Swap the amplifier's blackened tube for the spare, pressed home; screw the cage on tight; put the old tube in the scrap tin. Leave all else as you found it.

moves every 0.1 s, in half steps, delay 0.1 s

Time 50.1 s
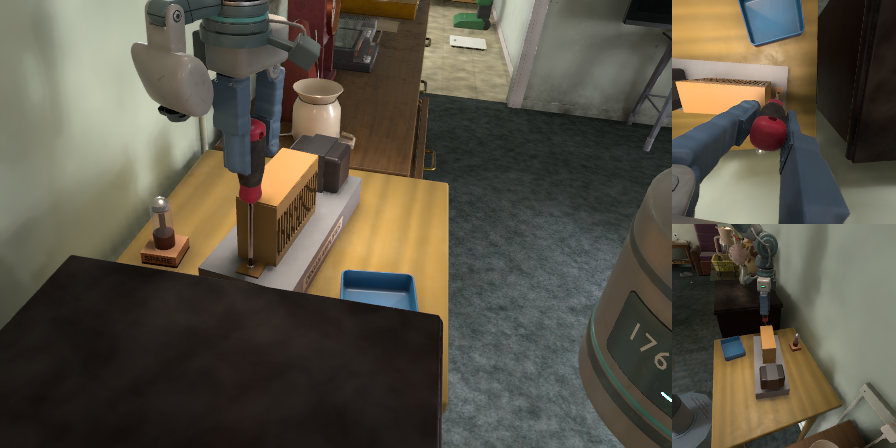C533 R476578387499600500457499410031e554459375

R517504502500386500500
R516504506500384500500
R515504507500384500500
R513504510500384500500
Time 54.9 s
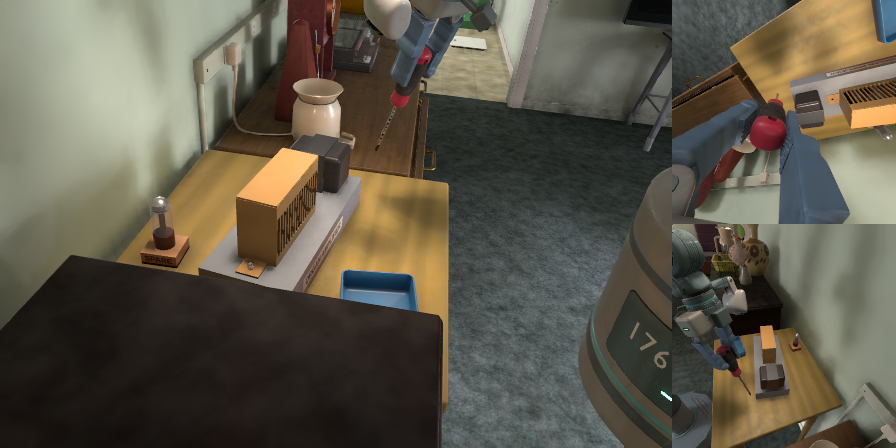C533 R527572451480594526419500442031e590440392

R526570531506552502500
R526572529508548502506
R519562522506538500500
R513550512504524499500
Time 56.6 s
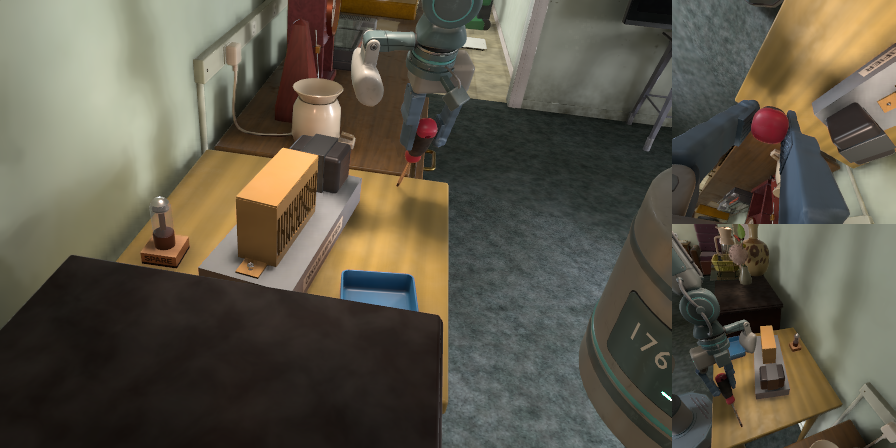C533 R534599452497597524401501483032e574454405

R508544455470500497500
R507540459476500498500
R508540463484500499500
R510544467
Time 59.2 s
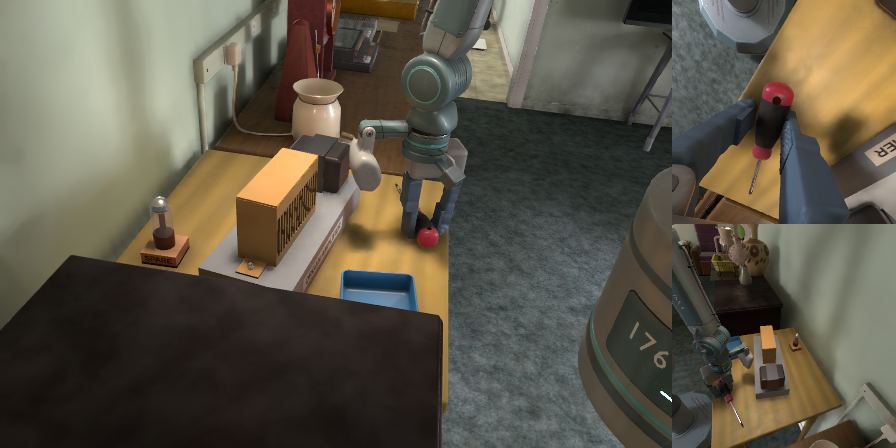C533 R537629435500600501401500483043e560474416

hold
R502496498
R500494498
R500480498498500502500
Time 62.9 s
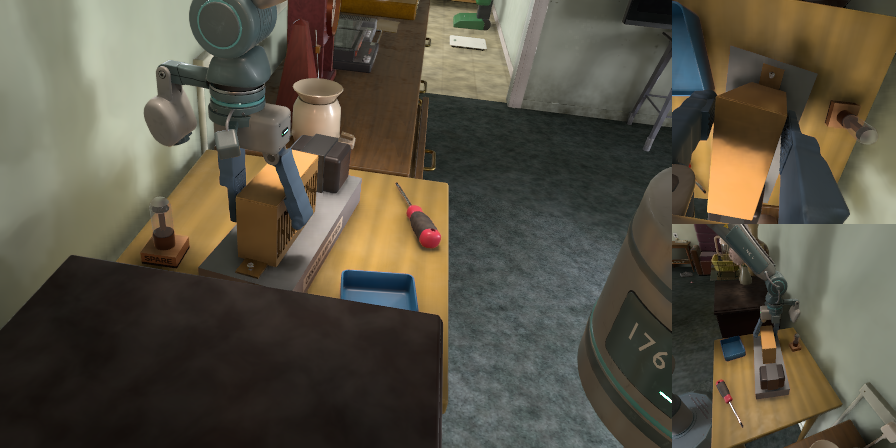C533 R474606404500600500405500532075e542476386

R504500499500502500500
hold
hold
R502496499501500502475
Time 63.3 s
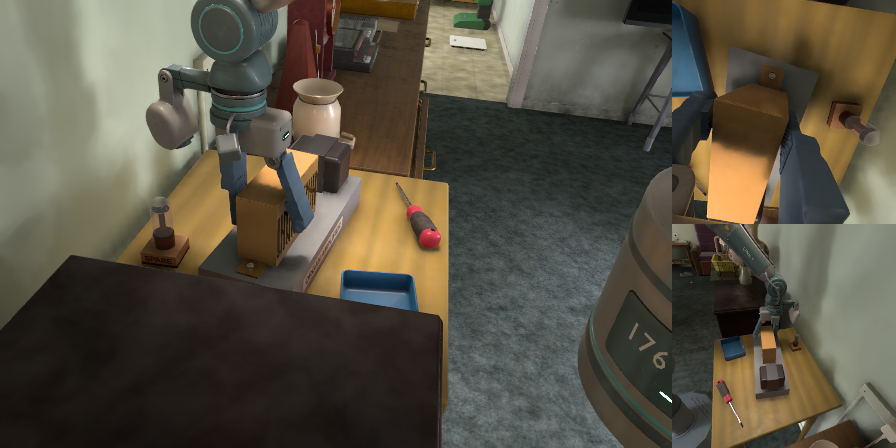C533 R474607404500600500405500532075e542477386

hold
hold
hold
R502498499500500500500
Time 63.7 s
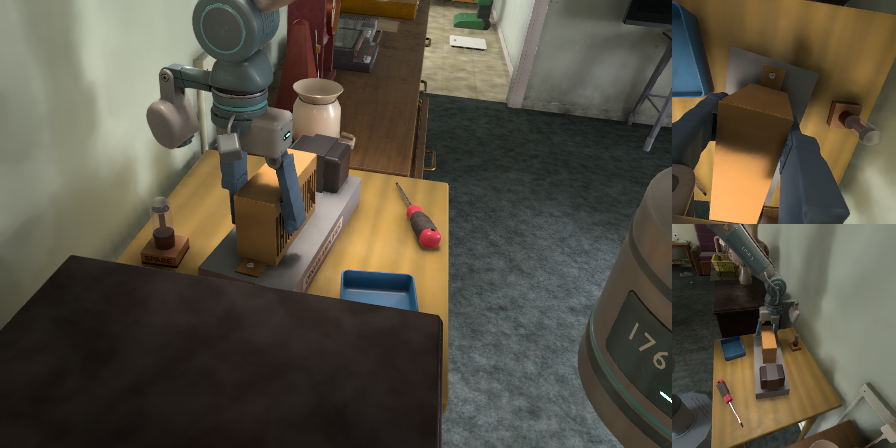C533 R474607404500600500405500532063e542477386

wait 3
R502496499
R502494499
R502490499
R502486499
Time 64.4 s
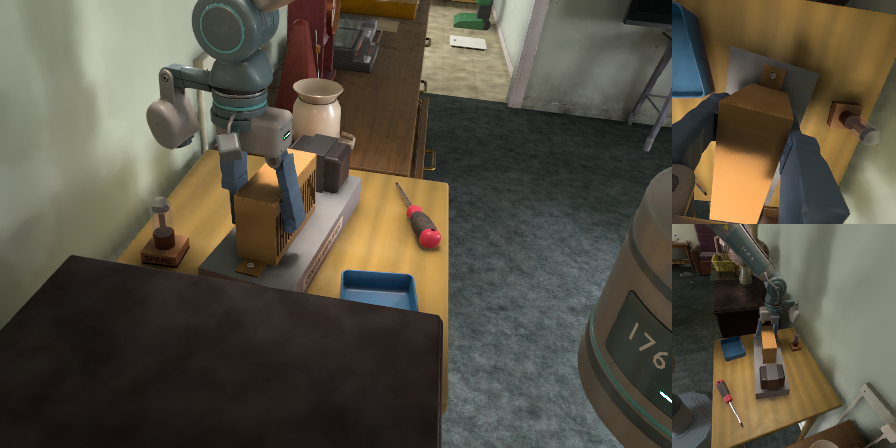C533 R474607404500600500405500532062e542477386

R502484499
R502484499
R504484499
R504486499
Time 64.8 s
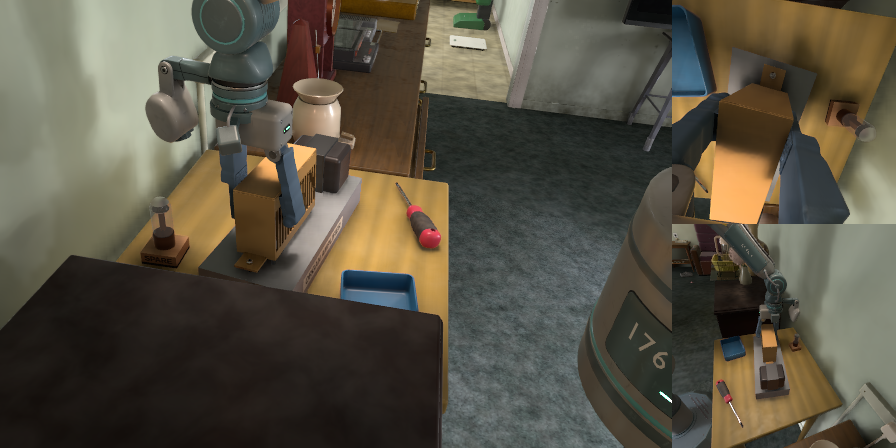C533 R474604404500600500405500532062e543475386

hold
R502494499
hold
hold
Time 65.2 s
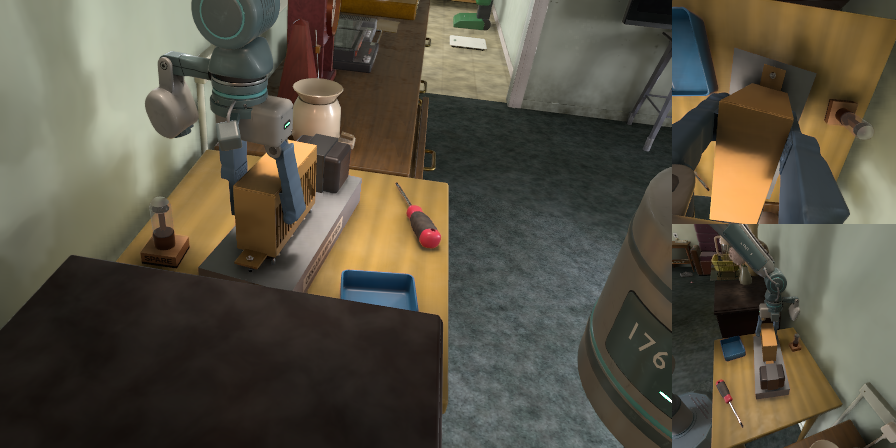C533 R474603404500600500405500532062e543475386

hold
R504488499
R504478499
R504462499
R504450499
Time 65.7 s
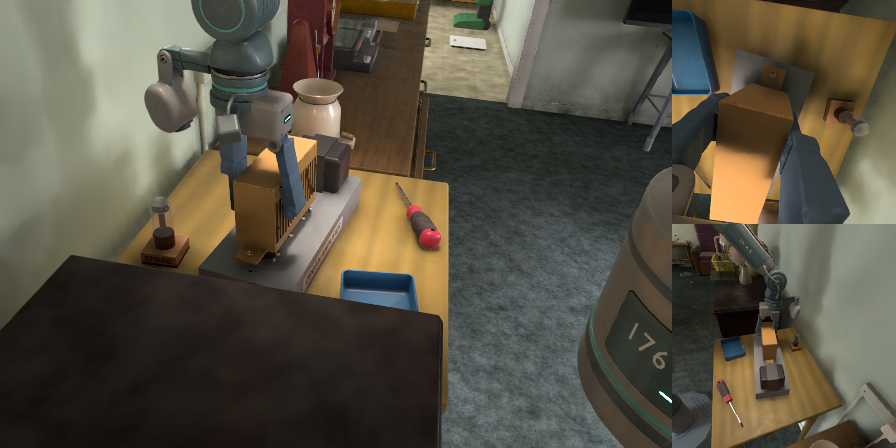C533 R474600404500600500405500532062e544473385

R504436499
R506430498501498497500
R516430499501492497500
R531438498500484500500
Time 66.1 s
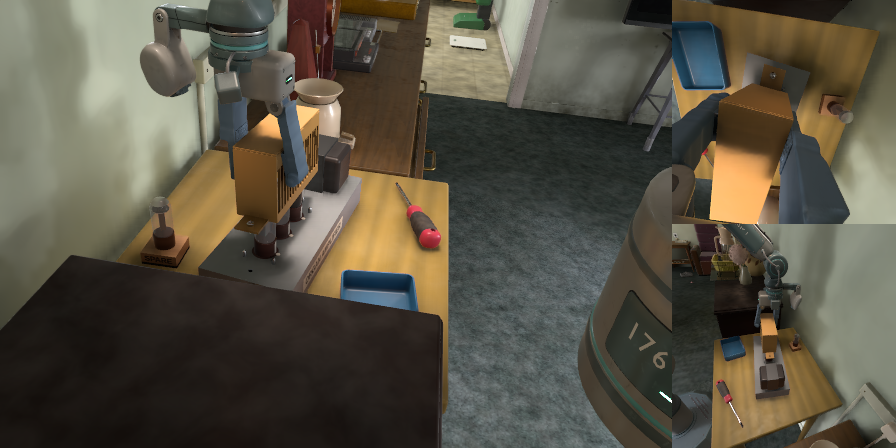C533 R474589404500600500405500532062e548467384

R553452496500474500500
R573468494500464500500
R589484493500454498500
R596494492500450498500
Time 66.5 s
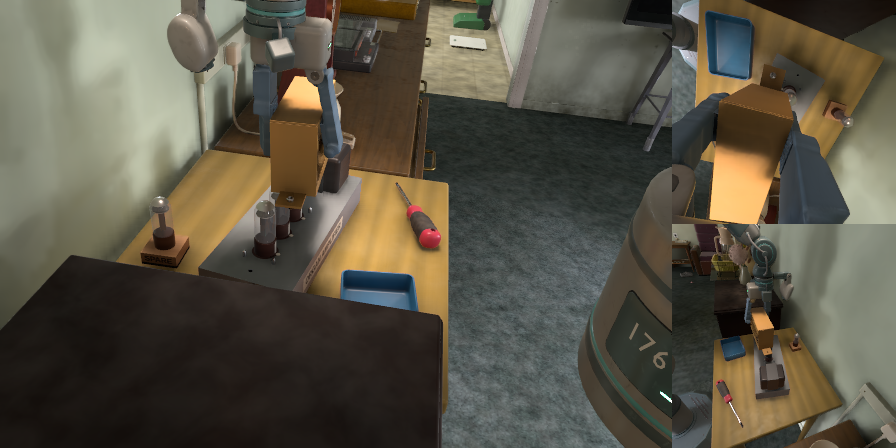C533 R486579403499600500400499510062e558457382

R598500491500448498500
R601504490500448498500
R600506492500448498500
R599508491500450498500
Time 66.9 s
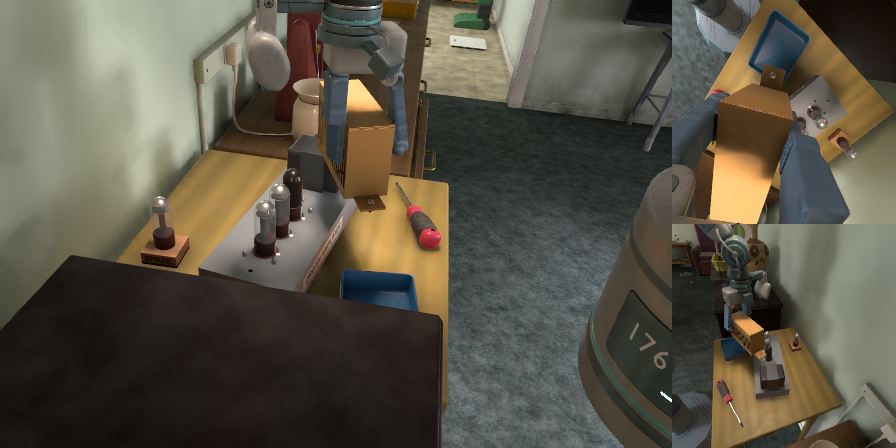C533 R507581402499600500404499471062e569448381

R596512491501450498500
R591520493499452497500
R577536494499460497500
R564552496501468498500
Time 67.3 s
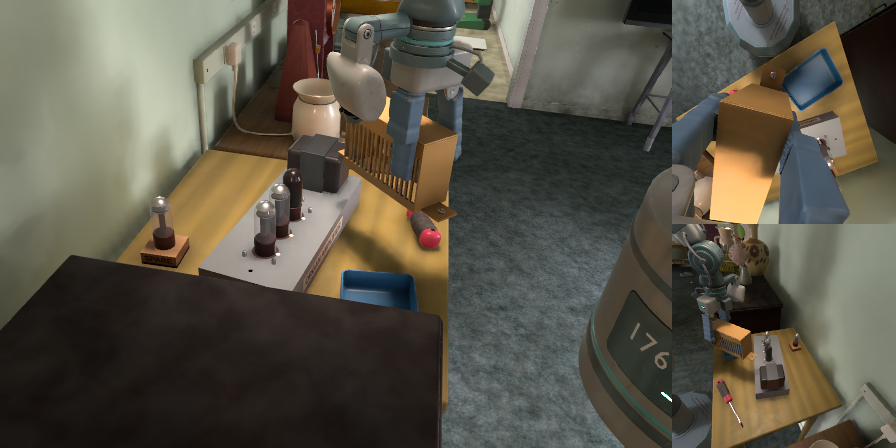C533 R526585401500600500420500439062e578443381

R549568496501476498500
R538580497500482500500
R528584497500486500500
R523578498501488501500
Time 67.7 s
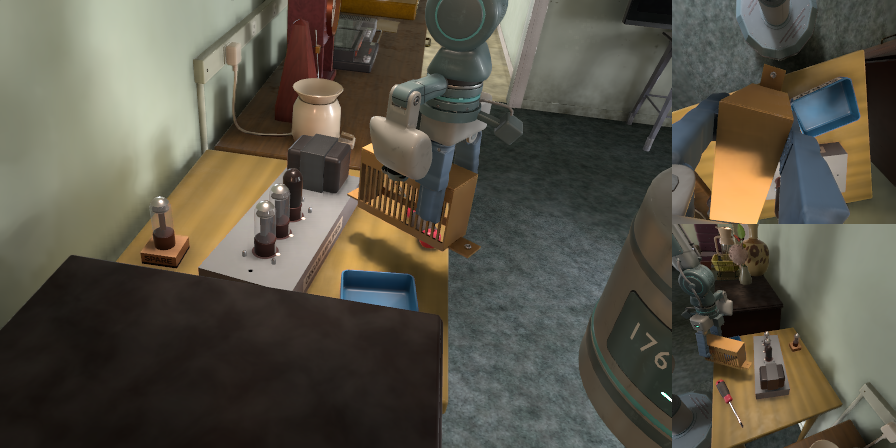C533 R535601400500600500432500427062e572447385

R519564497
R511548498501496502500
R507530499
R503514500
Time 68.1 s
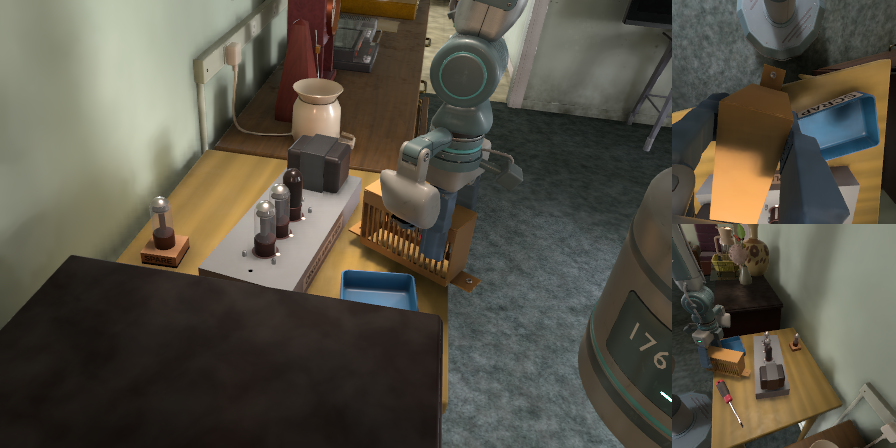C533 R538614400500600500436500423062e561457390

R502502499
R502498499
hold
hold
hold
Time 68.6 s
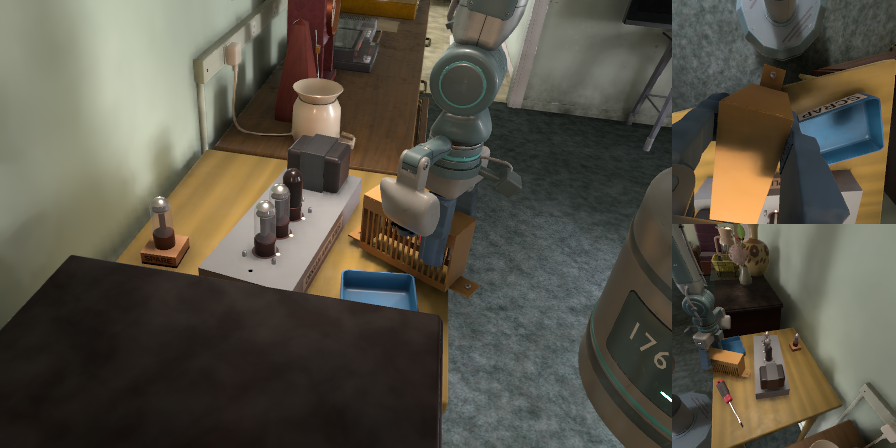C533 R538616400500600500436500423062e559459391

R503498500
R503500500
R502504499
R502506499
R502506499
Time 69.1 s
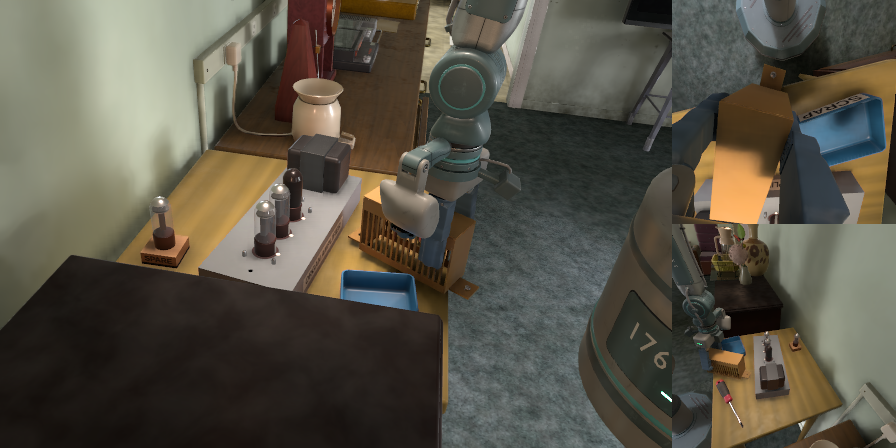C533 R538617400500600500436500423062e559459391

R503506500
R503506500
R502506499
R502506499
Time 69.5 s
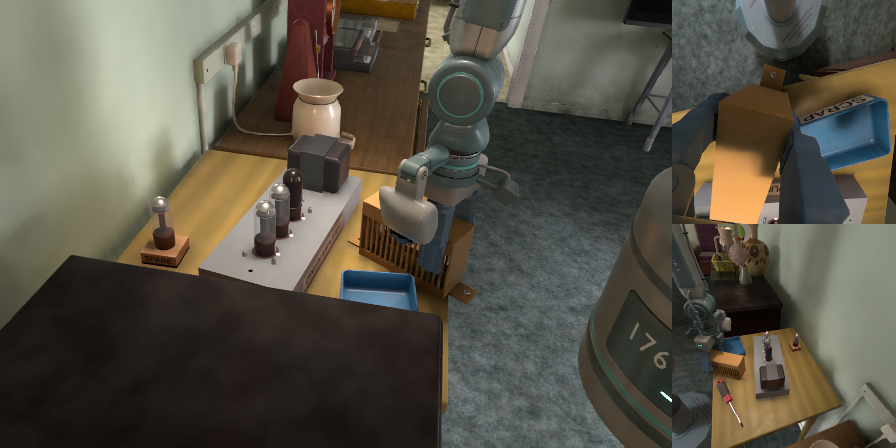C533 R538619400500600500436500423062e557461392

R502506499
R502496499500500500500
R503496500
hold
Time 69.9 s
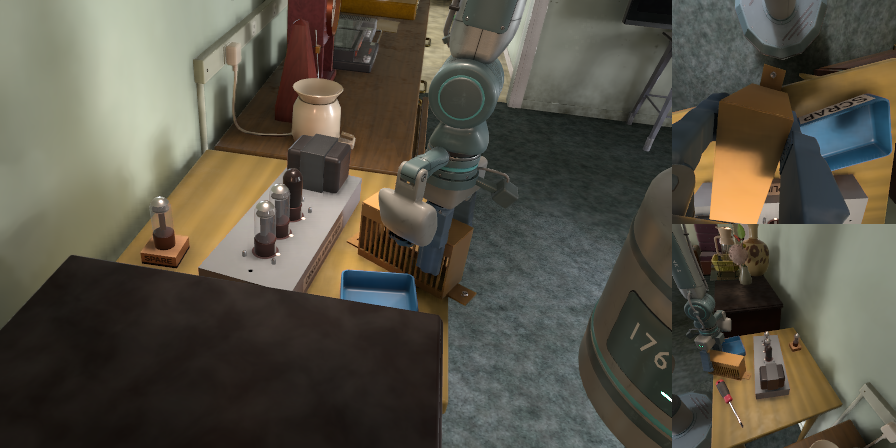C533 R538619400499600501436500423062e557462392

hold
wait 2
R502498499500500500513
R502498499499500498500
hold
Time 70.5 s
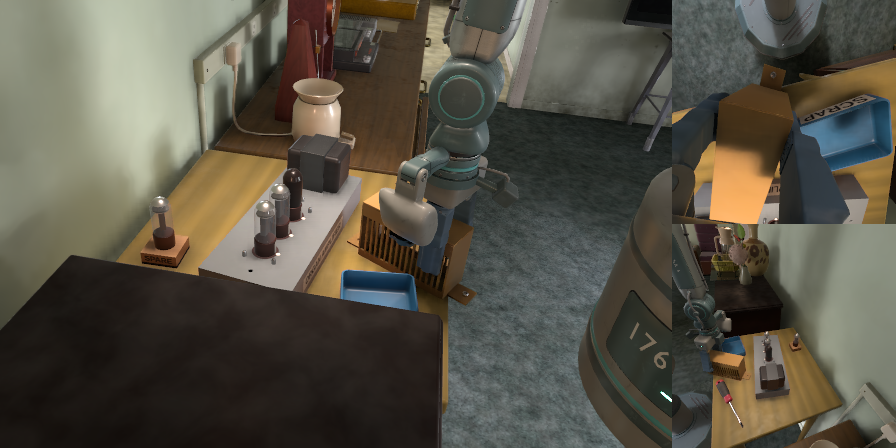C533 R538619400500600501436500423062e557461392

hold
hold
R503494497
R502490499
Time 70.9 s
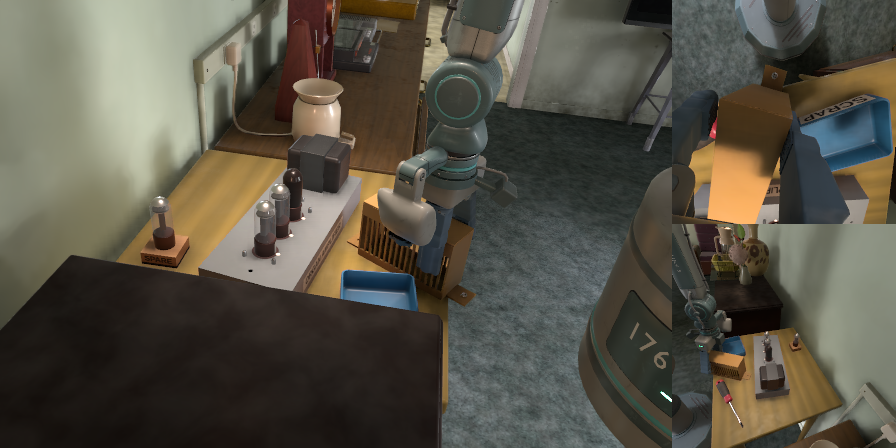C533 R538619400500600500436500423075e557462392

R500478497
R499462496
R498442494500498500500
R493428495500496500500
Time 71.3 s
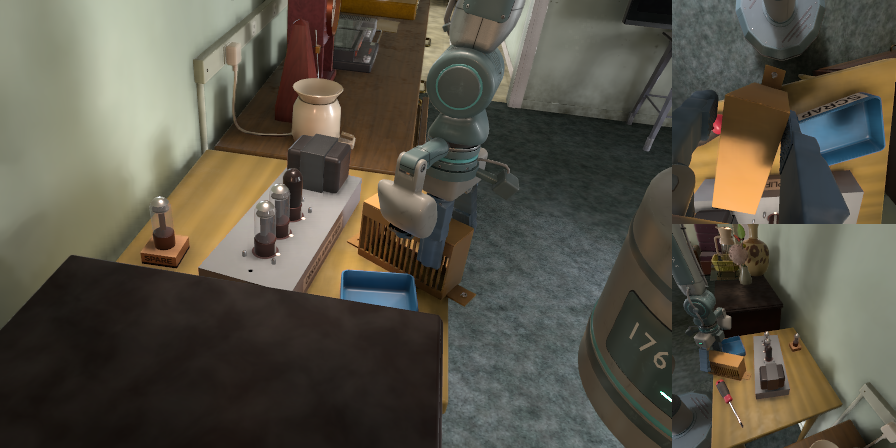C533 R538615399500600500436500423075e560458391

R484426500500484500500
R474434509500470500475
R460450520500452500500
R449466529500434500500
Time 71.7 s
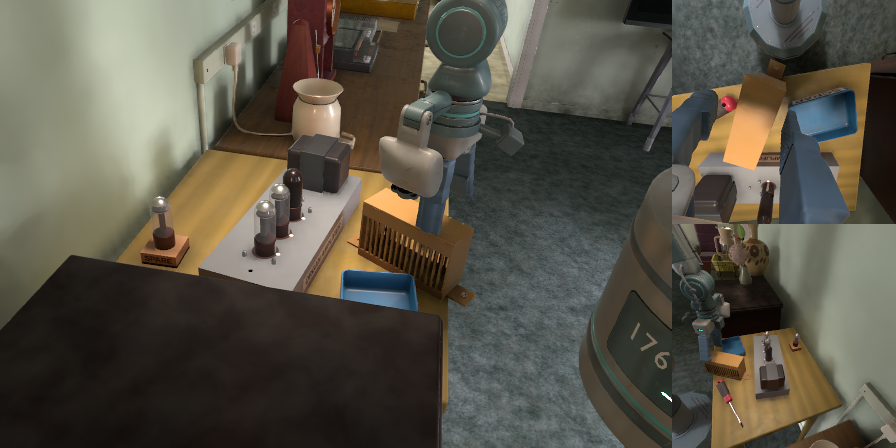C533 R534601400500600500445500416075e570449385

R441476533498422501500
R436480536498418501500
R436482537500416500500
R436482537500416500500
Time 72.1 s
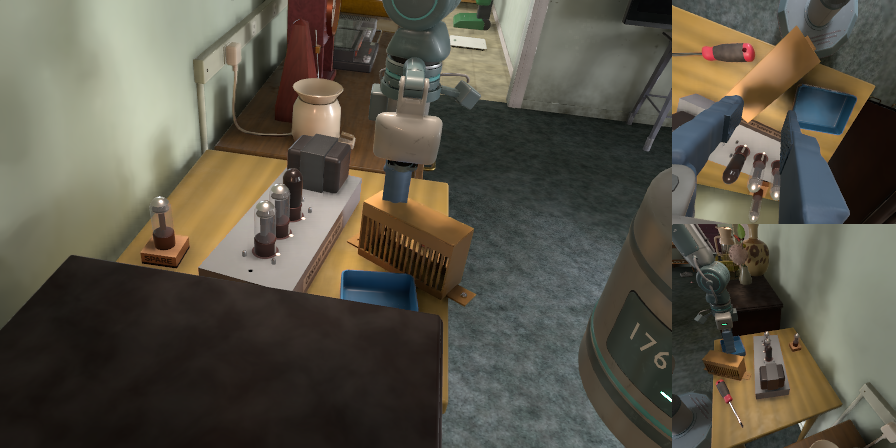C533 R522595406500600500495500400050e569450387

R436486535500416500500
R437488535500416500500
R438494536499416502500
R437496535499416502500
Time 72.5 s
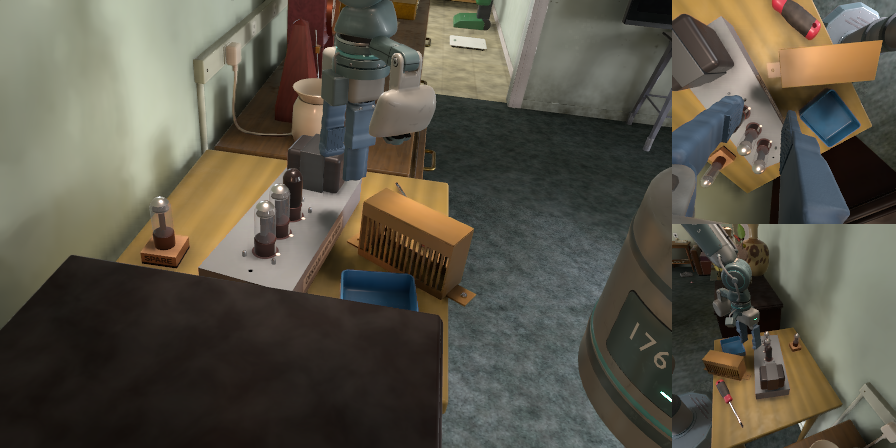C533 R508592414501600500554499416050e564455390

R444500533499424501500
R454502525500438500500
R469504519501456502500
R483504511501474502500
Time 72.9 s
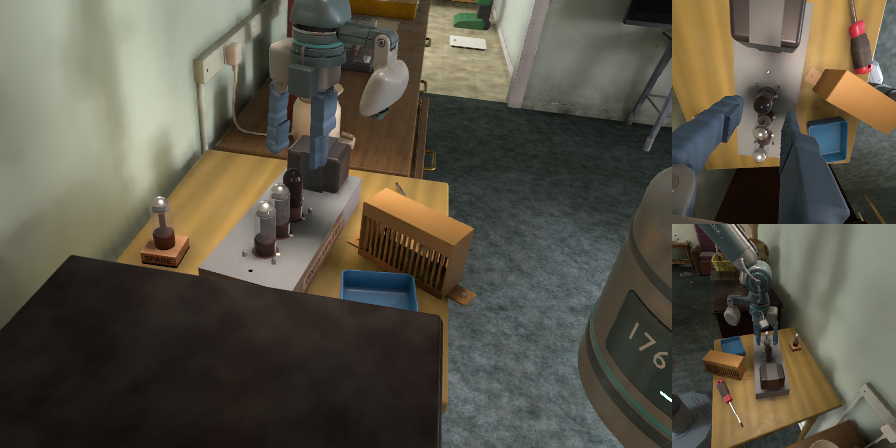C533 R495593421501600499590498457050e557462394

R493500505501488502500
hold
hold
hold
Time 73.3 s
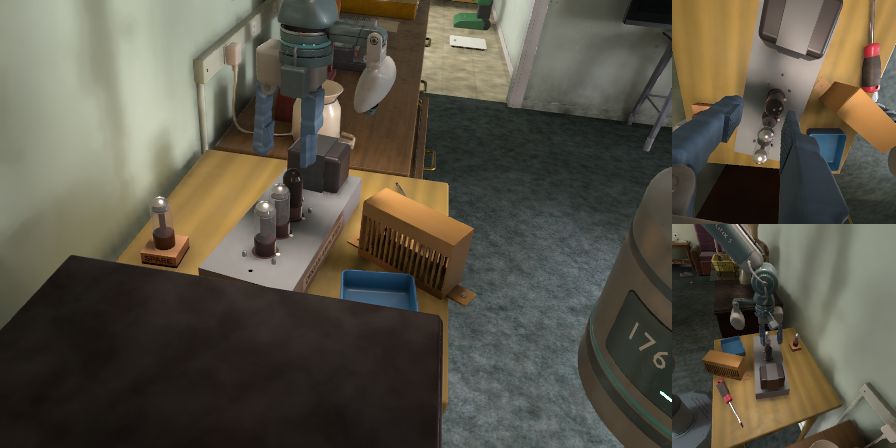C533 R492594423501600499595499469050e556464395

hold
R504506499
R504518499
R504536501
R504548501
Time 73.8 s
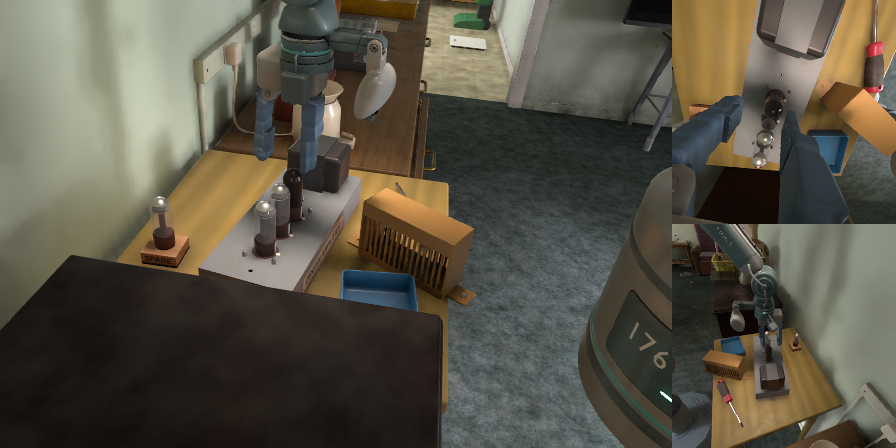C533 R493597423501600500595499468050e555465395

R504552501
R502548499501500502500
R500536500
R498524501
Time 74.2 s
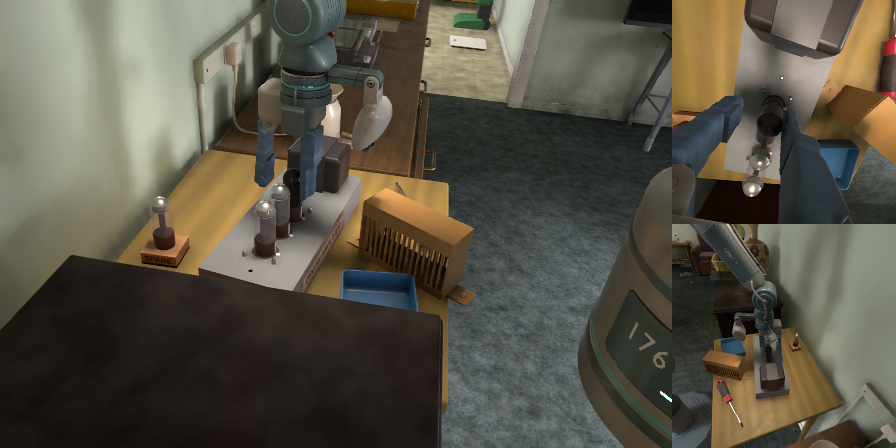C533 R493608423500600500595499468050e550471397

R500512500
R500504500
R500500500
hold
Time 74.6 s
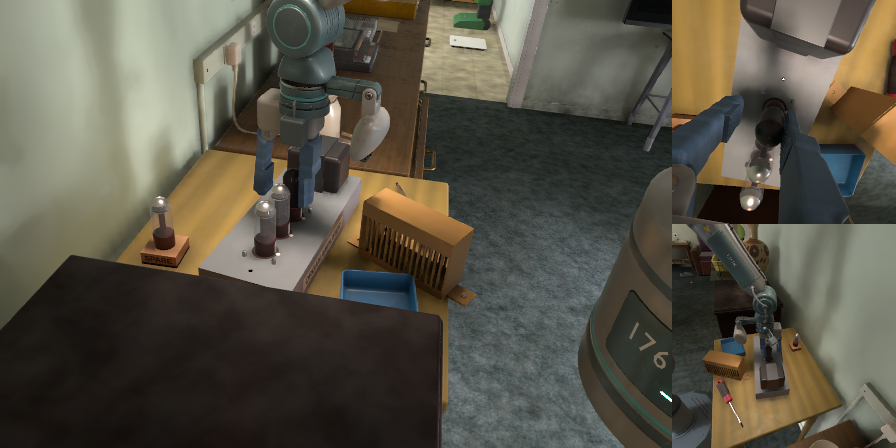C533 R492610423500600500595500468050e549473398

R500500500500500500460
R500500500500500500460
R500500500500500500460
R500500500500500500460
R500500500500500500471
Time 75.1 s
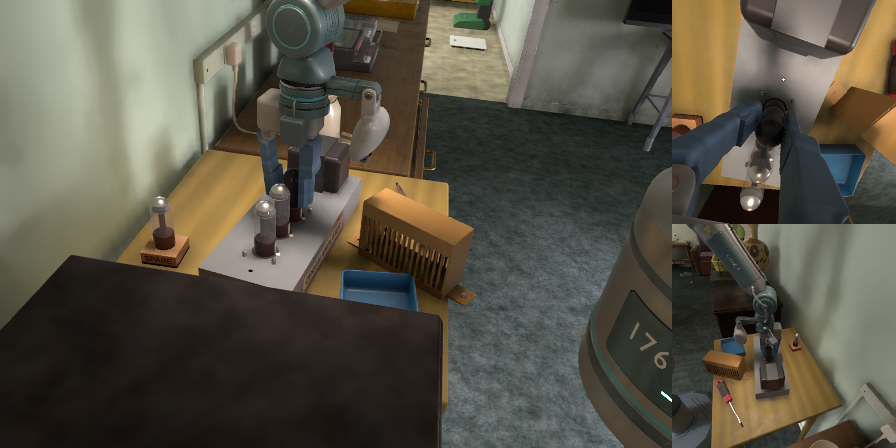C533 R492610423500600500595500468028e549473398

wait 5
R502496499
R502492499
R502484499
R502478499
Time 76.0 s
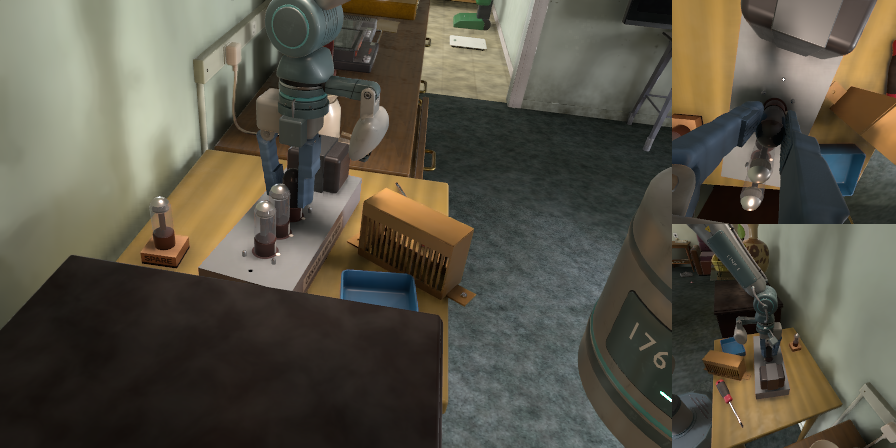C533 R492610423501600500595499468027e549473398

R502470499
R502476499
R502480499
R502480499
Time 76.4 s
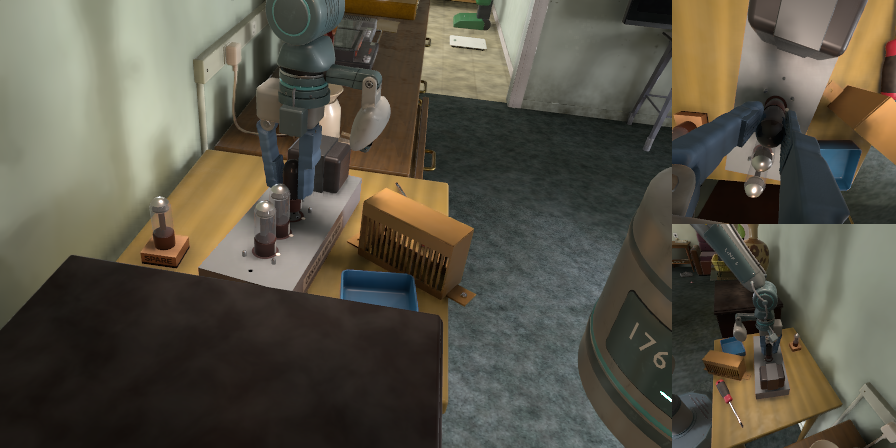C533 R492606423500600500595500468027e550471397

R502482499
R504486499
hold
hold
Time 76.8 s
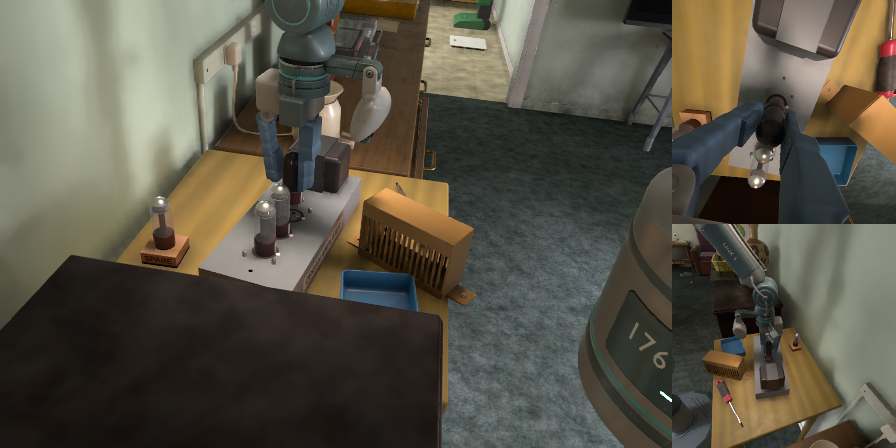C533 R492603423500600500595500468027e552469397

hold
R502496499
hold
R502488499
R502478499
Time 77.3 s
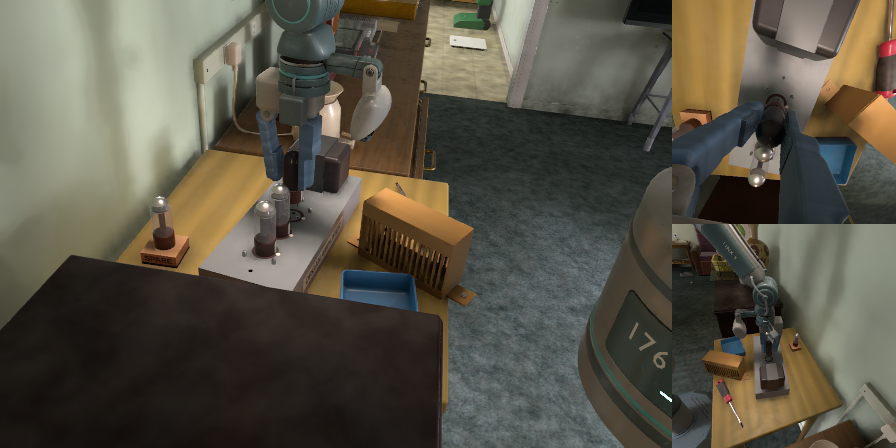C533 R492603423501600500595499468027e552469397

R503460497
R505446496502500499500
R513434489506498498500
R523430480511494496500
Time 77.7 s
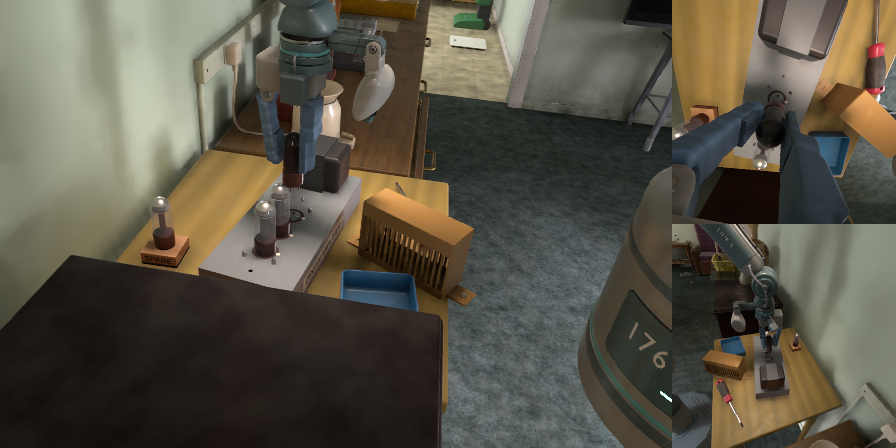C533 R492594423501600501595500468027e555465395

R538438462520490496500
R551454450525488494500
R560482441531484491500
R561508440533484491500
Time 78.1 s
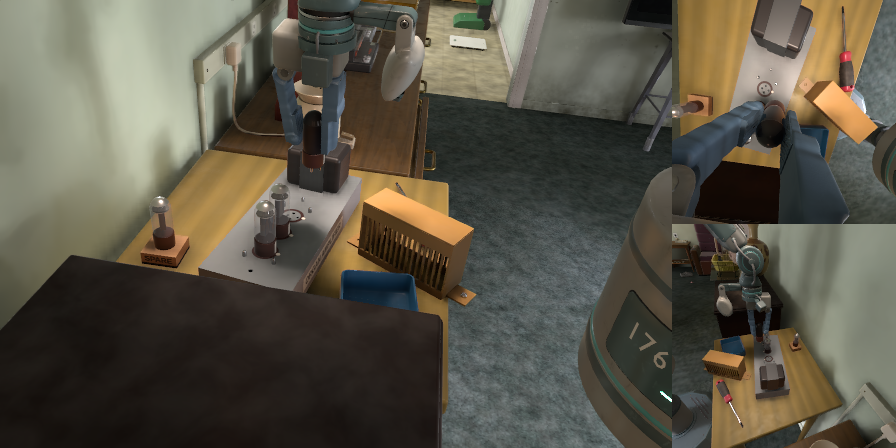C533 R499584416503599513597501474027e563454385

R560536441533484492500
R558552443531484494500
R555564444530486495500
R551564446528488496500
